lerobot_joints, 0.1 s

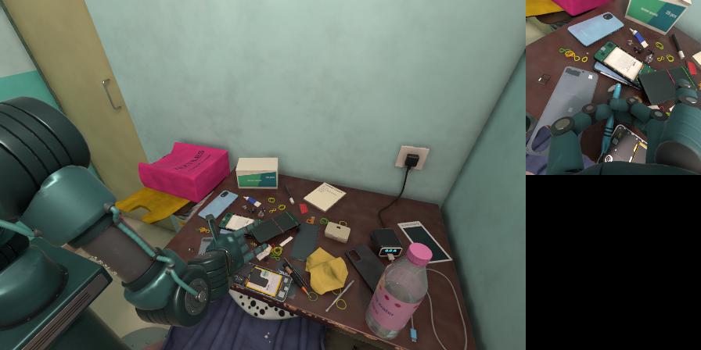R joints 82 48 112 -54 23 -11, 331 -429 50, 71 29 -64, 54 -81 24, 0, tips 0 -12 129, 35 91 138, 12 3 130, -12 10 131, -35 95 136. Camera -33 -712 621, 74 34 -58, 38 -92 -5
{"j1.pos": 82.4, "j2.pos": 48.2, "j3.pos": 111.9, "j4.pos": -54.0, "j5.pos": 23.5, "j6.pos": -11.3, "grip.pos": 0, "thumb_x.pos": 0.0, "thumb_y.pos": -12.1, "thumb_z.pos": 129.0, "index_x.pos": 34.5, "index_y.pos": 91.4, "index_z.pos": 137.8, "middle_x.pos": 11.5, "middle_y.pos": 3.0, "middle_z.pos": 129.7, "ring_x.pos": -11.5, "ring_y.pos": 10.0, "ring_z.pos": 131.5, "little_x.pos": -34.5, "little_y.pos": 94.9, "little_z.pos": 135.8}

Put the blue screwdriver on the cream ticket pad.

{"j1.pos": 81.1, "j2.pos": 47.5, "j3.pos": 110.2, "j4.pos": -54.4, "j5.pos": 22.8, "j6.pos": -7.5, "grip.pos": 0, "thumb_x.pos": 0.0, "thumb_y.pos": -9.1, "thumb_z.pos": 127.4, "index_x.pos": 34.5, "index_y.pos": 90.7, "index_z.pos": 138.1, "middle_x.pos": 11.5, "middle_y.pos": 2.6, "middle_z.pos": 130.0, "ring_x.pos": -11.5, "ring_y.pos": 6.3, "ring_z.pos": 129.5, "little_x.pos": -34.5, "little_y.pos": 95.4, "little_z.pos": 135.6}
